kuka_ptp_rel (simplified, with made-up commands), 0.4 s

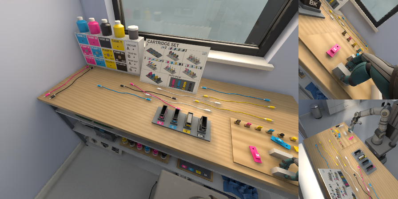R joints 9 -3 -53 123 41 50 -90, 304 -256 42, 0 0 -100, 100 5 0, 14, tips 13 25 104, 20 52 105, 5 51 105. Torso joints 379. Base. Camera 14 187 553, 65 25 -72, 36 -93 0

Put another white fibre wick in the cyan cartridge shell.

PTP_REL {A1 -0.38, A2 -10.17, A3 8.46, A4 -2.75, A5 -12.51, A6 5.33, A7 13.24}
GRIP(0.0)
